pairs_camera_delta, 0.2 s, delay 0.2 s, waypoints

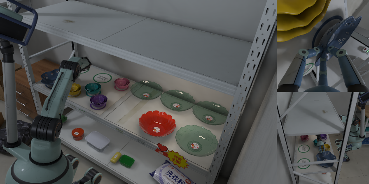R -562 -110 1861, -70 41 59, -62 -76 -21, 0, tips 0 -9 146, 7 5 146, -5 4 147. Base. Camera 1070, 4 -82 -58

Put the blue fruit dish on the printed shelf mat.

position x=+0 y=+5 z=+3 rotation rx=+0.1 ry=+0.0 rz=+0.1 grip=+16 thumb thumb_x=+0 thumb_y=-10 thumb_z=-1 index index_x=+7 index_y=+4 index_z=+0 middle middle_x=-12 middle_y=+6 middle_z=-1 | base forward=+0 left=+0 turn_left=+0.0
